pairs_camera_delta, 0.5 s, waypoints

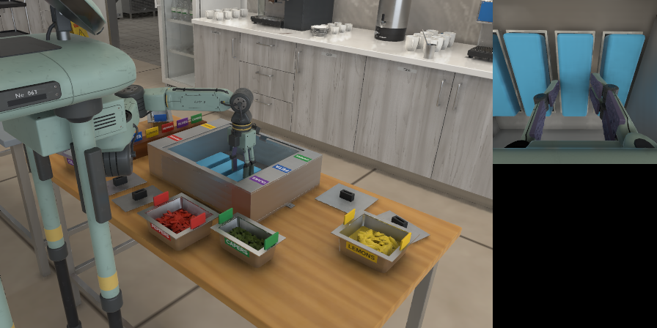R -17 17 1527, -1 90 44, 74 31 -60, 53. Base. Camera 750, 2 -90 -44

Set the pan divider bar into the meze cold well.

position x=+25 y=-91 z=-3 rotation rx=+0.6 ry=-16.1 rz=-6.9 grip=-18 | base forward=+0 left=+0 turn_left=+0.0
